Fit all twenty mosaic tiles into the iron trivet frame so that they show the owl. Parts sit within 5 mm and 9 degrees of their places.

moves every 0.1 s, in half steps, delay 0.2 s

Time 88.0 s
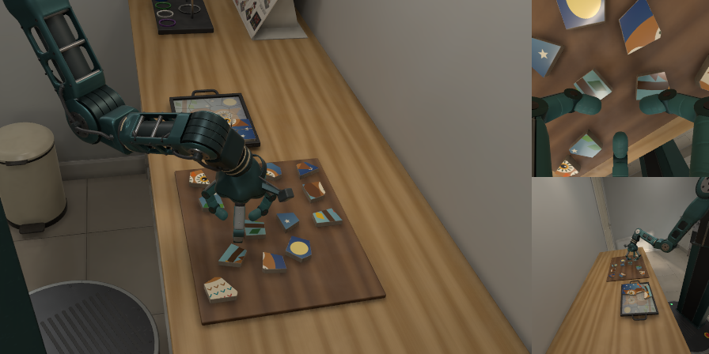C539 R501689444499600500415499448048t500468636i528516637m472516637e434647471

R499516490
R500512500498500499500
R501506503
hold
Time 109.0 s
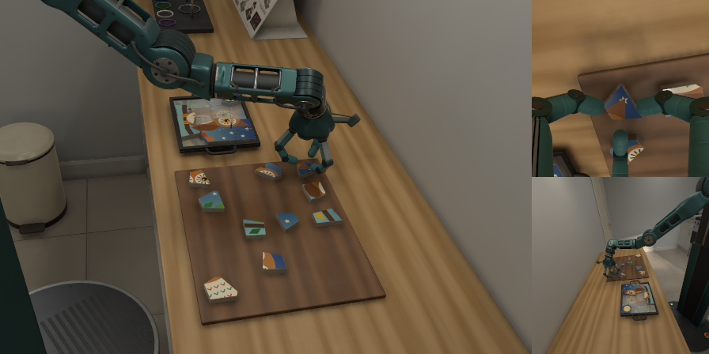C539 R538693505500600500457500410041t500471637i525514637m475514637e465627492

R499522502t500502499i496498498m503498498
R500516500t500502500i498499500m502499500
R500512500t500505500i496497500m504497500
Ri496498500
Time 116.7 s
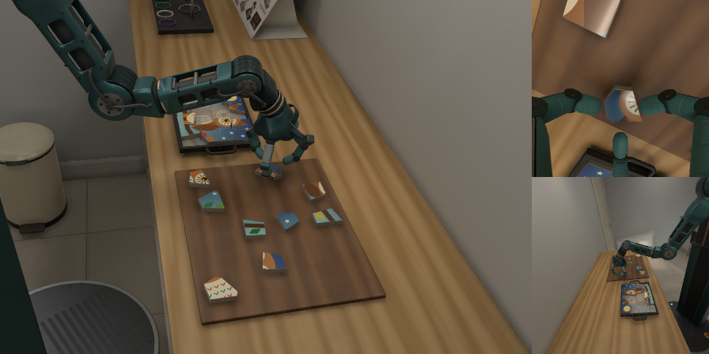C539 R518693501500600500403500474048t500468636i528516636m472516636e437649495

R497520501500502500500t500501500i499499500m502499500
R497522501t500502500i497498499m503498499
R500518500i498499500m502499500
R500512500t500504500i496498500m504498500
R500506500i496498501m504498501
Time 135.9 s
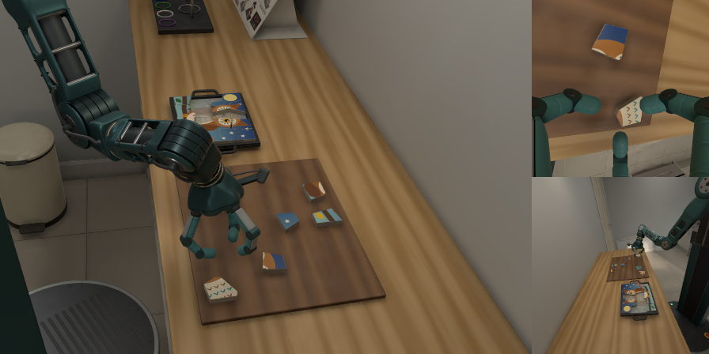C539 R498686422519596478475483405049t500467636i528516637m472516637e436641460

R488518469524530515500
R492516479517520510500
R496518488510512506500
R498518496
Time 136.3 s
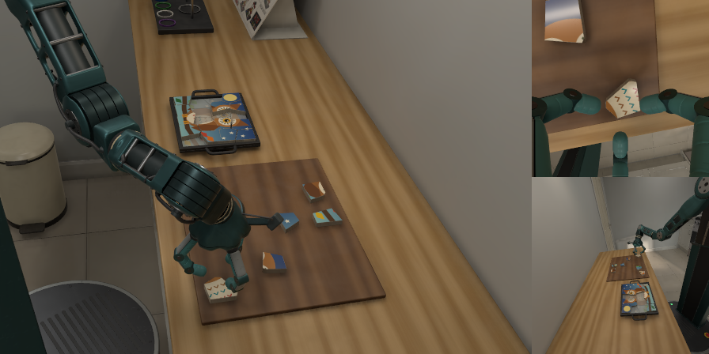C539 R495690415502600497451498413049t500467636i528516637m472516637e441631449

R498514499
R500508500
hold
R500500500500500500500
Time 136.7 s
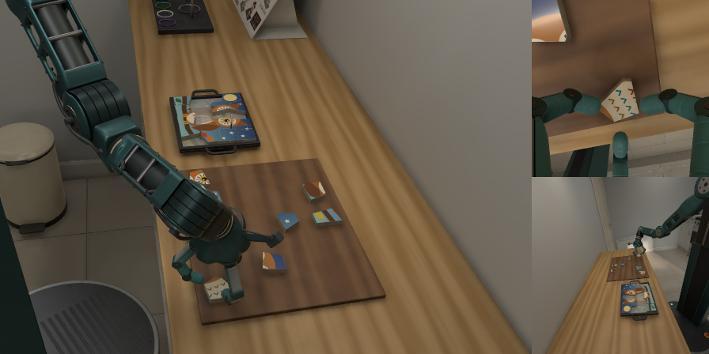C539 R494693414500600500448500414049t500467636i528516637m472516637e441629447

R500500500
hold
R500502500
R500510500
R499520502
R499522502
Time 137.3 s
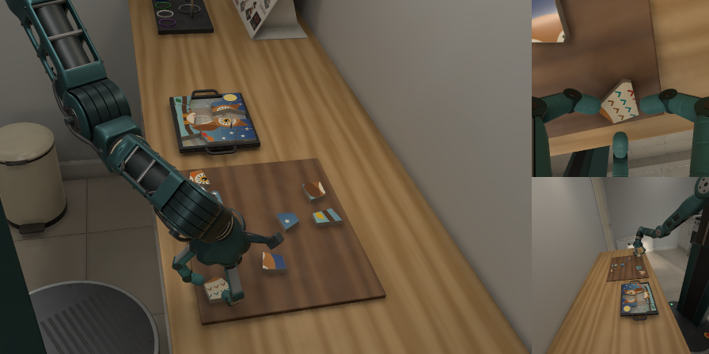C539 R495694414500600500448500414049t500467636i528516637m472516637e442629447

R500518500t500502500i497499500m502499500
R501510498t500505500i496497500m504498500
R500506500
Ri495497500m505497500
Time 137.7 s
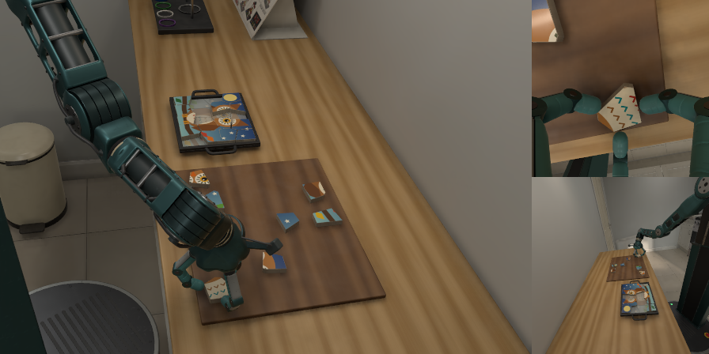C539 R495698414500600500448500414047t500468636i527516637m473516637e442628447

Ri499500500m501500500
Rt500504498i495497497m505497497
Rt500508496i491495494m509495494
R500500500t500510495i488493492m512493492
R500492500m512493493
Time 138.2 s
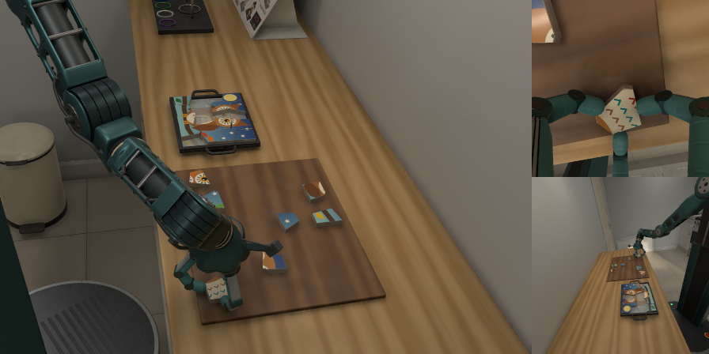C539 R495698414500600500448500414041t500471636i524514637m475514637e442628447

R500482500i489493493
R501466503498496499500
R503456507495492497500i490494495
R510460518484482492500
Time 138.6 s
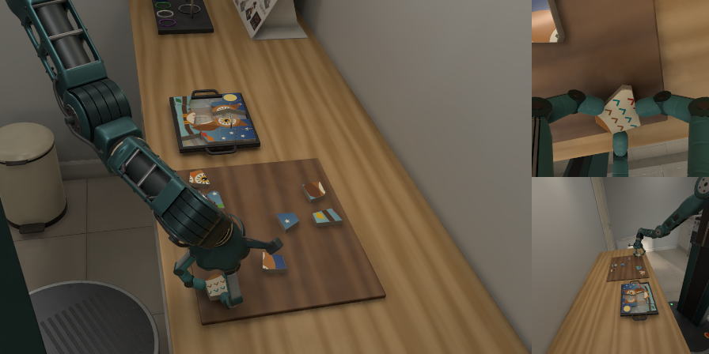C539 R494696414500600500449500414040t500471637i523514636m475514637e442629447

R516470531475470487500
R522476544466460482500
R524476552459454480500
R524476564453446476500
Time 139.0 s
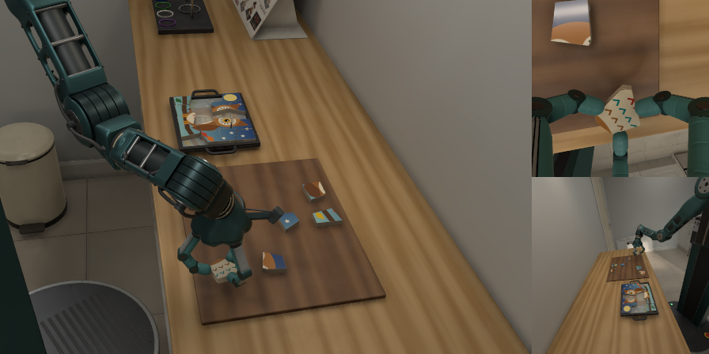C539 R498687419511598484467489406040t500471637i523514636m475514637e438638457

R526474572448438473500
R526474584442428472500
R523476593439422470500
R520480601439420473500
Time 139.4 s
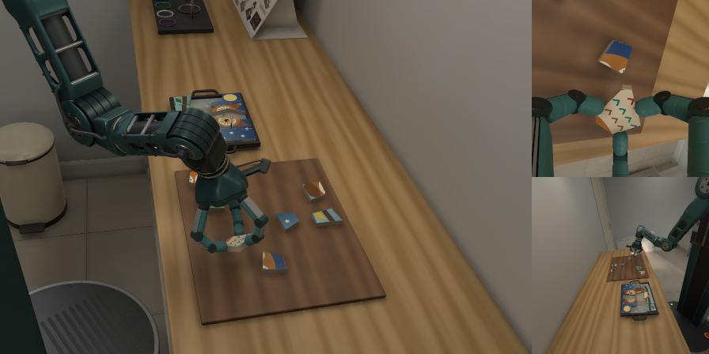C539 R504682434542582462504456410040t500471637i523514636m475514637e429649475

R518482602439420477500
R515486603441420481500
R509490604444420487500
R506490606446420493500t500511494m512492493
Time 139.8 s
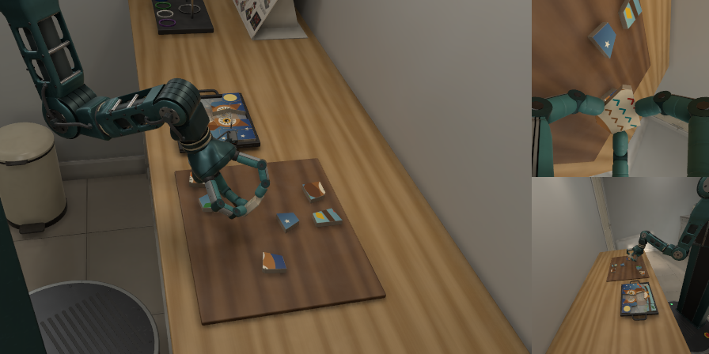C539 R508677455577555467535421450040t500471637i523513636m475514637e413656489

R500490608448420497500m511492493
R496496607451420500500i491494495m511492493
R493502608453422504500m511492493
R487508607454424510500m511492493
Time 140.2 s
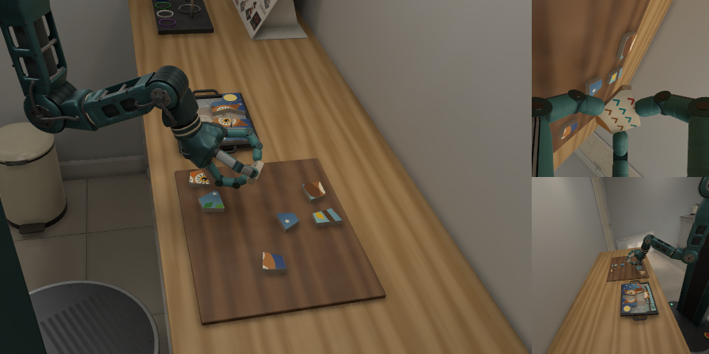C539 R509675479590544498544411508040t500471637i523514636m475514637e404657494

R484508607454424514500m511491493
R478508606453422516500i491494495m511491493
R475506607454422519500i491494495m511491493
R470508603452422522500m511491493
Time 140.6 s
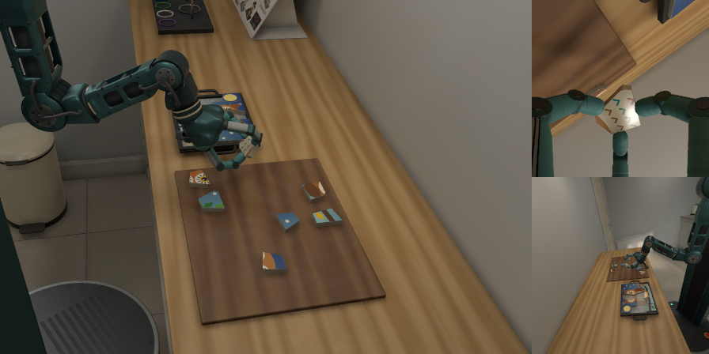C539 R504677502577557529532426560040t500471637i523514636m475514637e404657495

R466512603450422524500m511491493
R458516601451422526500m511491493
R455520597450424528500m511491493
R450522594447422529500m511491493
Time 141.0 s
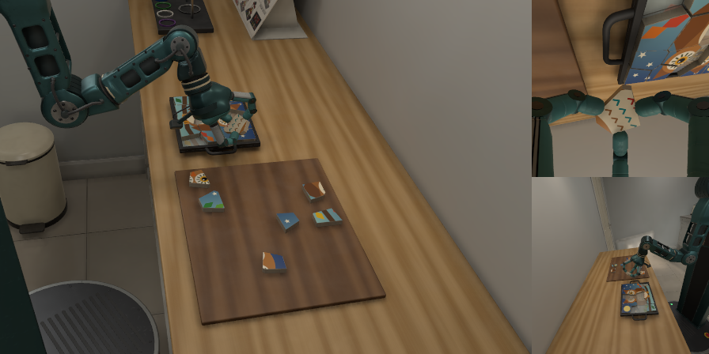C539 R497680522550577539503453588040t500471637i523514636m475514637e411657498

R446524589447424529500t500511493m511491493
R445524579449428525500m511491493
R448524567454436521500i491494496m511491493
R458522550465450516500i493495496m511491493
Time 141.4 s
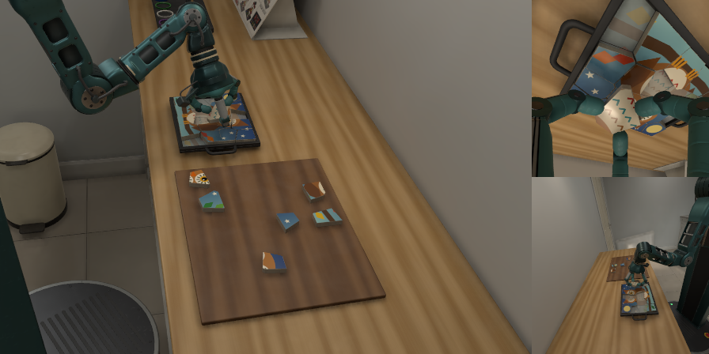C539 R483686542510598519452488587040t500471637i522513636m475514637e420653511

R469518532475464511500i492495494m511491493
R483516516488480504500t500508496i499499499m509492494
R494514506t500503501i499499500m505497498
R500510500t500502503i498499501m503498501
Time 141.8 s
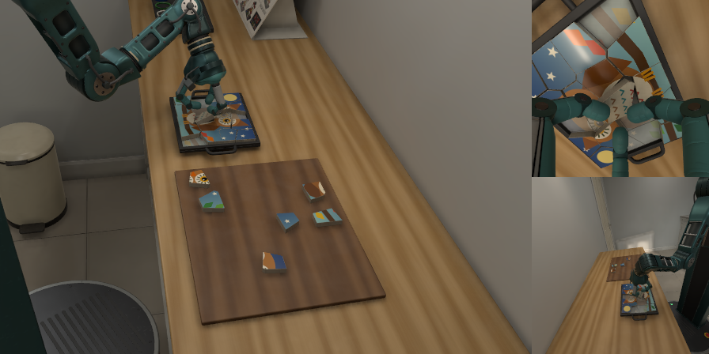C539 R476690549500600500430500572019t500481631i514508631m485509631e420652517

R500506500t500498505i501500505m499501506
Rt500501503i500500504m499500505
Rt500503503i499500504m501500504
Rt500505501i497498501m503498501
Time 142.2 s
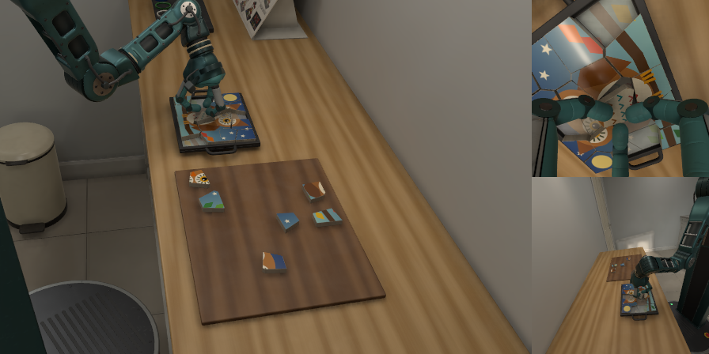C539 R476692550500600500430500571019t500481636i514508635m485509635e420652516

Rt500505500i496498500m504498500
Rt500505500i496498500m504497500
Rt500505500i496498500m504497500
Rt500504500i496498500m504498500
